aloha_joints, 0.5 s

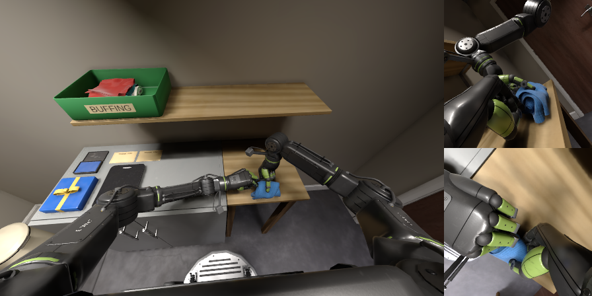R joints 43 40 -55 90 64 -100 37, 386 -224 839, -75 -2 -66, 66 5 -75, 7, tips 16 32 124, 16 63 125, 7 45 63, -10 43 56, -22 42 51. L joints 49 13 -95 70 16 24 33, 406 -183 837, 11 -74 -67, -8 66 -74, 0, tips 21 -44 80, 17 -47 124, 6 -43 74, -10 -40 66, -22 -38 60. Torso joints 474. Base. Camera 102 -8 1440, 66 -5 -75, -8 -100 0
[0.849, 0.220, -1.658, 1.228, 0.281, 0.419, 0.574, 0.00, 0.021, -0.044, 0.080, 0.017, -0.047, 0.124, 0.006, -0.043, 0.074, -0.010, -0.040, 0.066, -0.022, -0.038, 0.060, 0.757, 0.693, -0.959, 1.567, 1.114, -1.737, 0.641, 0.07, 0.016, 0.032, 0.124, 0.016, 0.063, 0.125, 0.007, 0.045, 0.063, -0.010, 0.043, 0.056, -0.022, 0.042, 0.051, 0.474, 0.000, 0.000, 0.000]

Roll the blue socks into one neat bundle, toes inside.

[0.842, 0.209, -1.659, 1.207, 0.279, 0.429, 0.571, 0.00, 0.021, -0.045, 0.081, 0.017, -0.050, 0.125, 0.006, -0.044, 0.074, -0.010, -0.040, 0.066, -0.022, -0.038, 0.060, 0.758, 0.693, -0.959, 1.566, 1.115, -1.737, 0.640, 0.00, 0.016, 0.041, 0.121, 0.017, 0.054, 0.122, 0.007, 0.045, 0.063, -0.010, 0.043, 0.055, -0.021, 0.042, 0.051, 0.474, 0.000, 0.000, 0.000]
